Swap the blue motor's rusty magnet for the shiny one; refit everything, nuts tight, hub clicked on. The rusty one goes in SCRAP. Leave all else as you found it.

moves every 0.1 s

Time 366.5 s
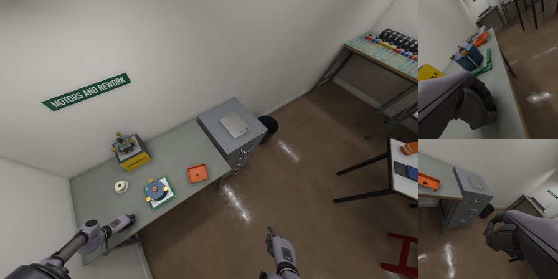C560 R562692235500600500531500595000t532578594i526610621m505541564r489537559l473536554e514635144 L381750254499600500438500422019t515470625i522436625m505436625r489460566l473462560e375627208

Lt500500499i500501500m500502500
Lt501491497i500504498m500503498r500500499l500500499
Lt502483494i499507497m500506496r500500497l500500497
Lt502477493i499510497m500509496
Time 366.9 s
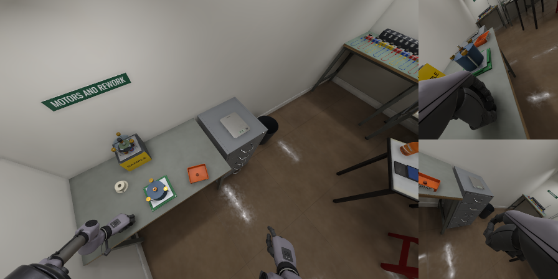C560 R562692235500600500531500595000t532578594i526610621m505541564r489537559l473536554e514635144 L381750254499600500438500422016t515468624i522437625m505437625r489460565l473462558e375627208

Lt502479493r500500497l500500498
Li499511497r500500497l500500498
Lt502482493m500510495l500500498
Lr500500497l500500498
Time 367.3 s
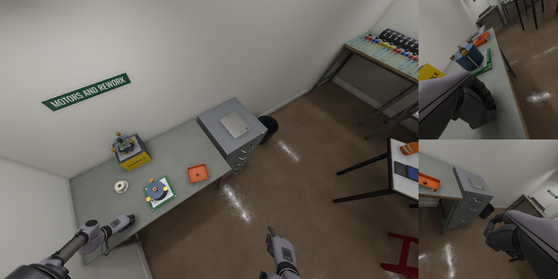C560 R562692235500600500531500595000t532578594i526610621m505541564r489537559l473536554e514635144 L381750254499600500438500422015t515467624i522437625m505437625r489460561l473462555e375627208

L500498500
L500492500500501500500t502481493m500509496r500499497l500499498
L500485500500503500500
L499475500500511500500
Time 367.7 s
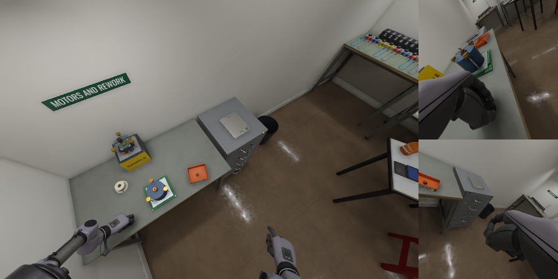C560 R562692235500600500531500595000t532578594i526610621m505541564r489537559l473536554e514635144 L381748254499600500437500422015t515467624i522437625m505437624r488459558l473461553e373624207

L500466500500520500500m500509497r500499499l500499498
L500454502500528500500
L502448505500532499500
L509448513500533499500m500510496r500499499l500499499
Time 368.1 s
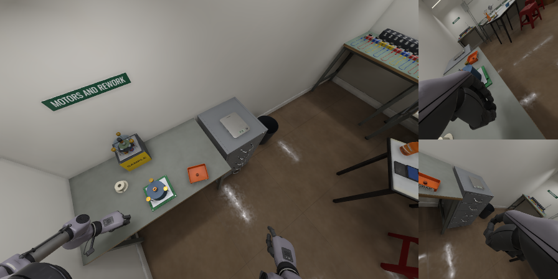C560 R562692234500600500531500595000t532578594i526610621m505541564r489537559l473536554e514635144 L381729255499600500413499450015t515467624i522437625m505437625r488458556l472460551e359607212

L519455523500529499500
L529468535499520500500
L534483543499511500500
L537494547500504499500
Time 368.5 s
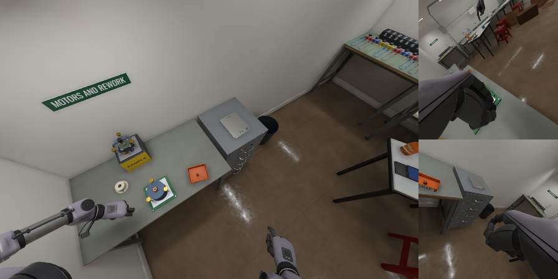C560 R562692235500600500531500595000t532578594i526610621m505541564r489537559l473536554e514635144 L391715268499600500402499479015t515467624i522437625m505437625r488457556l472460551e355599223

L537499548
L536500548
L535500546
L533500542
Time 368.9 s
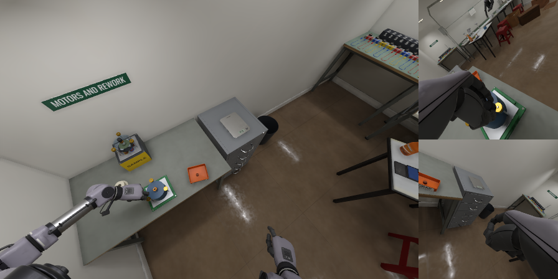C560 R562692235500600500531500595000t532578594i526610621m505541564r489537559l473536554e513635144 L406715287500600500402500479015t515467624i522437625m505437625r488457556l472460551e365619222

L528500536
L519500525
L512500516
L506500508
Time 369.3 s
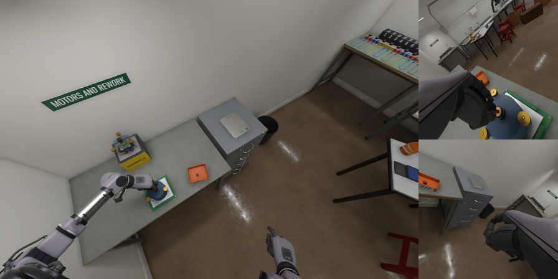C560 R562692235500600500531500595000t532578594i526610621m505541564r489537559l473536554e513635144 L415715299500600500402500479015t515467624i522437625m505437625r488457556l472459551e375630226

hold
hold
hold
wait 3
L499506499
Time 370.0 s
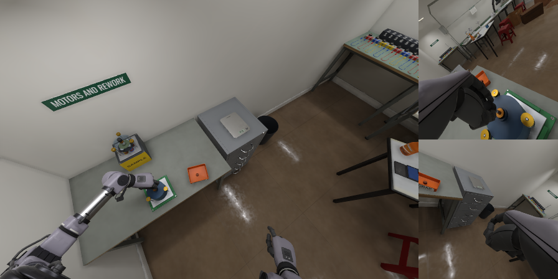C560 R562692235500600500531500595000t532578594i526610621m505541564r489537559l473536554e514635144 L416715299500600500402500479015t515467624i522437625m505437625r488457556l472460551e376631226

L499512498
L500513498
L500510500500500501500
L499509500
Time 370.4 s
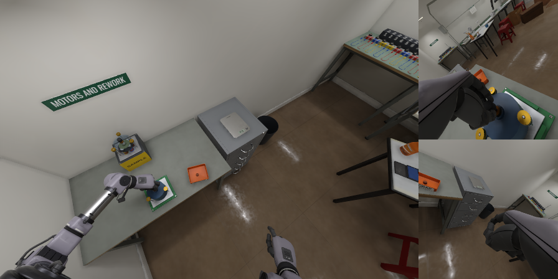C560 R562692235500600500531500595000t532578594i526610621m505541564r489537559l473536554e513635144 L415720299500600500402500479015t515467624i522437625m505437625r488457556l472459551e379634226

L500508500
hold
hold
hold
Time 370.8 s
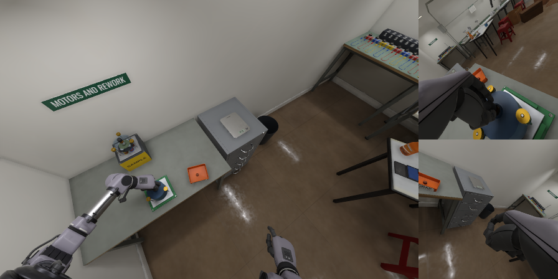C560 R562692235500600500531500595000t532578594i526610621m505541564r489537559l473536554e513635144 L415722299499600500402500479015t515467624i522437625m505437625r488457556l472459551e381635226

L500502500t504472489i499517494m500515494
L500504500t505466485i498520492m500518492
L500505500t505465484m500518491
L499505499i498520492
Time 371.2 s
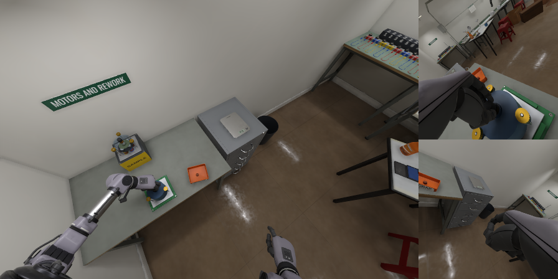C560 R562692235500600500531500595000t532578594i526610621m505541564r489537559l473536554e513635144 L415723299499600500402499479014t515466624i522438625m505437625r488457556l472459551e382636227

L499505499
L499506499
L499507499
L499508499
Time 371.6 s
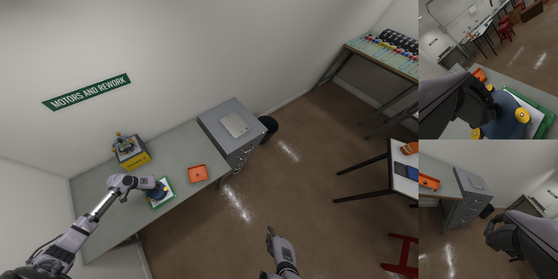C560 R562692235500600500531500595000t532578594i526610621m505541564r489537559l473536554e514635144 L415724299500600500402500479014t515466624i522438625m505438625r488457556l472459551e383637227

L499508499
Lt505464482i498519493
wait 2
L499504499t504471487i499515494m500514494
L499500499t503477491i499512496m500511496
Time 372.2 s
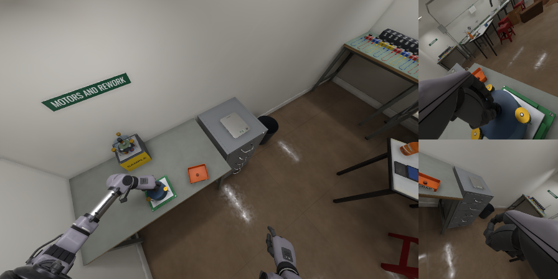C560 R562692235500600500531500595000t532578594i526610621m505541564r489537559l473536554e514635144 L415724299500600500402500480014t515466624i522437625m505437625r488457556l472460551e383637227

L499499499t502482494i499510497m500509497
L499497499t502485495i499508498m500508497
L500496499t501487496i499508498m500507498
L500496500t501488496i499507498
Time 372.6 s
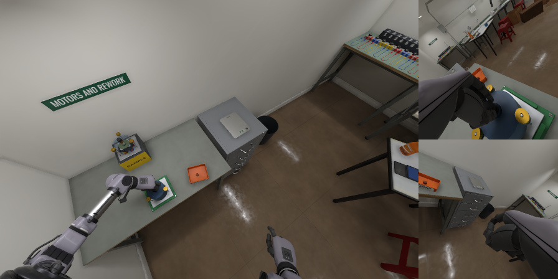C560 R562692235500600500531500595000t532578594i526610621m505541564r489537559l473536554e513635144 L415723299500600500402500479015t515467624i522437626m505437625r488457556l472459551e382636226

Lt501489497m500506498
Lt501490497i500506498
L499498500
Lt501491497i500505498m500505497
Lt501493498i500504499m500504498
Lt500498500i500501500m500501500
Lt500501500i500500501m500500501
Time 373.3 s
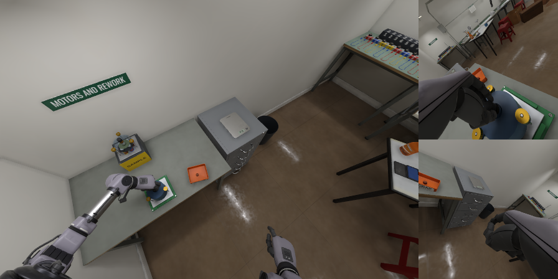C560 R562692235500600500531500595000t532578594i526610621m505541564r489537559l473536554e513635144 L415722299499600500402499479018t515468625i522436626m505436626r488457556l472459551e381636226

Li500500499
Lt500501499i500500499m500500499
Lt500501500i500499500m500500499
Lt500503500i500497500m500497499
Lt500506500i501494500m500493499r500501503l500501502
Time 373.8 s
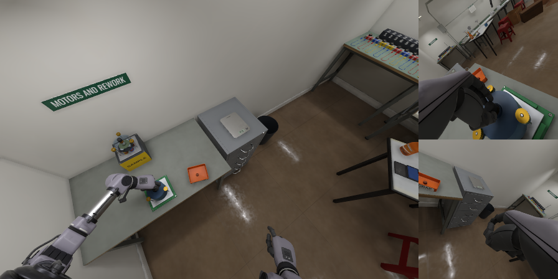C560 R562692235500600500531500595000t532578594i526610621m505541564r489537559l473536554e513635144 L415722299499600500402499479022t515471624i522434626m505434626r488457556l472460551e381635226

Lt500509500i501492500m500491499r500502506l501502505
Lt500511500i501491500m500491500r500502507l501503505
Lm500495500r500501506l500502505
Lr500500504l500500504
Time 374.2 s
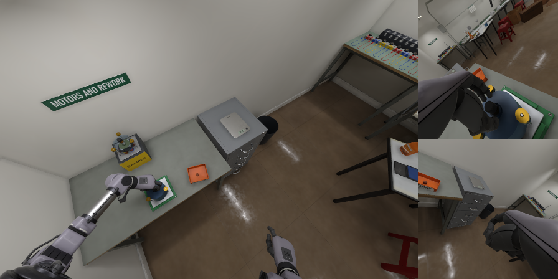C560 R562692235500600500531500595000t532578594i526610621m505541564r489537559l473536554e514635144 L415722299499600500402499479043t514482624i523424626m505423625r489460563l473463556e381635226

Ll500500503
hold
L500499500r500500501
L500493500
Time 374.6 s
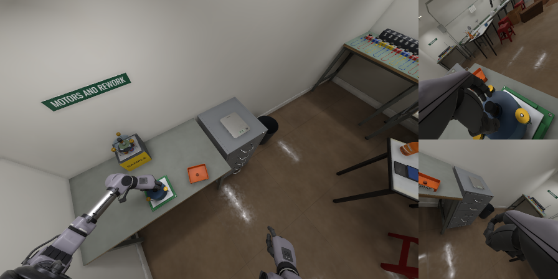C560 R562692235500600500531500595000t532578594i526610621m505541564r489537559l473536554e514635144 L415722299499600500402499479046t514484624i523423625m505423625r489460566l473463559e381635226

L500486500
L500479501
L500473500
L501464497
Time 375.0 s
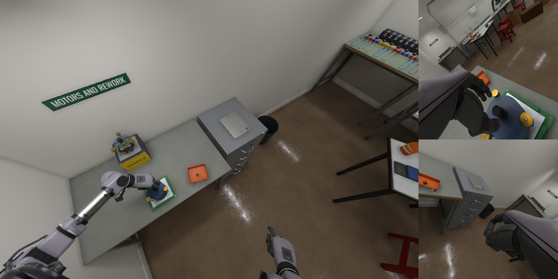C560 R562692235500600500531500595000t532578594i526610621m505541564r489537559l473536554e514635144 L415712299499600500402499479046t514484624i523423625m505423625r489460566l473463559e375630226

L505456492
L513458481
L521465470
L525479465
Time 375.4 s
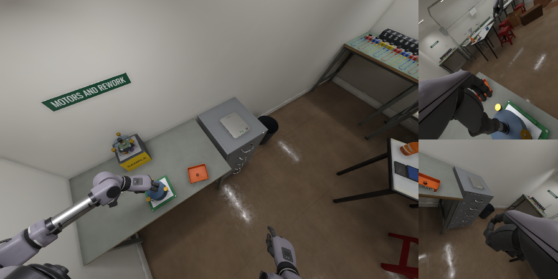C560 R562692235500600500531500595000t532578594i526610621m505541564r489537559l473536554e514635144 L421696290499600500402499479046t514484624i523423625m505423625r489460566l473463559e362613225

L524489466
L518497475500500499500
L511500484
L505500493
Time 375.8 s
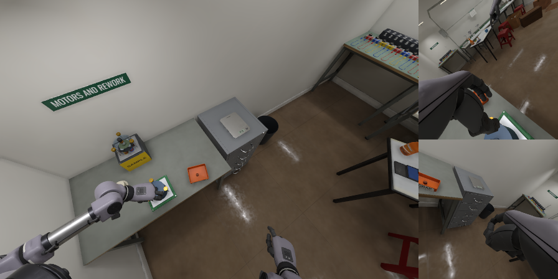C560 R562692235500600500531500595000t532578594i526610621m505541564r489537559l473536554e514635144 L428694281500600500402500479046t514484624i523423625m505423625r489460566l473463559e362613217

L502500497
hold
hold
hold
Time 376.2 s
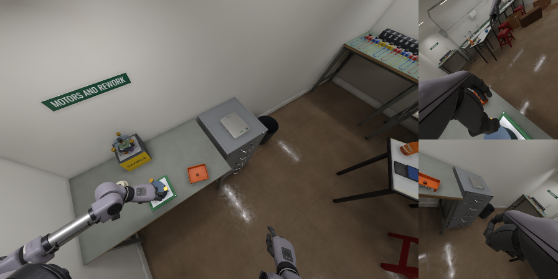C560 R562692235500600500531500595000t532578594i526610621m505541564r489537559l473536554e514635144 L428694280500600500402500479046t514484624i523423625m505423625r489460566l473463559e362614216

hold
hold
hold
hold
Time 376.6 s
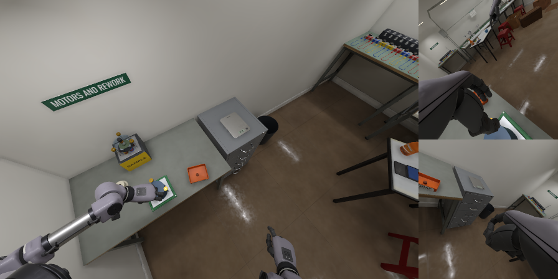C560 R562692235500600500531500595000t532578594i526610621m505541564r489537559l473536554e514635144 L428694280500600500402500479046t514484624i523423625m505423625r489460566l473463559e362614216

hold
hold
hold
hold
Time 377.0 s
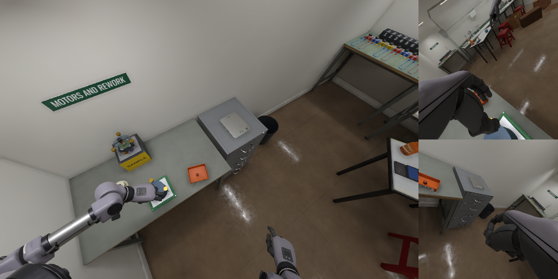C560 R562692235500600500531500595000t532578594i526610621m505541564r489537559l473536554e514635144 L428694280500600500402500479046t514484624i523423625m505423625r489460566l473463559e362614216

done
